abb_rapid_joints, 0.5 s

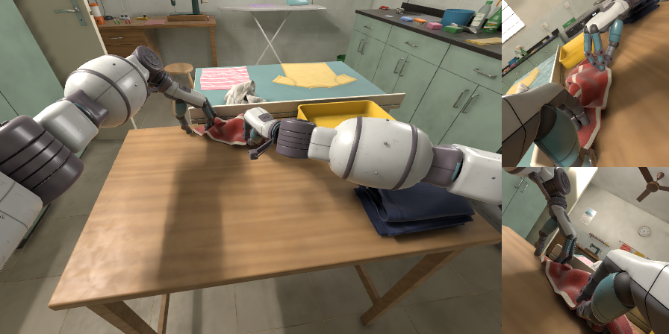R joints 102 49 -79 110 11 -48 72, 871 -118 37, 51 13 -85, 82 21 53, 0, tips 21 46 154, 31 63 155, 4 59 154. L joints 115 12 -67 32 104 -79 -74, 984 52 22, 1 -5 -100, -5 100 -5, 45, tips 21 -24 153, 30 -90 154, 6 -89 154. Torso joints 287. Base. Head -10 42. Camera 257 -14 463, 73 -13 -67, -17 -99 0
T_ROB_R: MoveAbsJ [102.3,49.3,-78.8,109.5,10.9,-47.9,71.7], vmax, fine, tool0;
T_ROB_R: g_MoveTo 0.0;
T_ROB_R: Set_thumb [21.1,46.4,154.1];
T_ROB_R: Set_index [30.8,63.2,155.2];
T_ROB_R: Set_middle [3.6,59.4,153.8];
T_ROB_L: MoveAbsJ [115.1,11.8,-66.6,31.5,104.1,-78.5,-73.5], vmax, fine, tool0;
T_ROB_L: g_MoveTo 45.1;
T_ROB_L: Set_thumb [21.1,-24.1,153.4];
T_ROB_L: Set_index [29.9,-89.8,154.5];
T_ROB_L: Set_middle [5.8,-89.4,154.5];
Set_torso [286.8];
Set_base [0.0,0.0,0.0];
Set_head [-9.9,41.9];

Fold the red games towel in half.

T_ROB_R: MoveAbsJ [102.3,49.2,-78.9,109.4,10.9,-47.9,71.7], vmax, fine, tool0;
T_ROB_R: Set_thumb [26.2,86.1,135.8];
T_ROB_R: Set_index [27.8,36.4,142.4];
T_ROB_R: Set_middle [6.6,48.4,147.5];
T_ROB_L: MoveAbsJ [114.9,11.6,-66.4,31.0,104.2,-78.4,-74.0], vmax, fine, tool0;
T_ROB_L: g_MoveTo 29.9;
T_ROB_L: Set_thumb [21.1,-32.3,153.6];
T_ROB_L: Set_index [29.9,-81.7,154.5];
T_ROB_L: Set_middle [5.8,-80.2,154.5];
Set_base [-0.1,-0.2,0.0];
Set_head [-10.0,41.9];
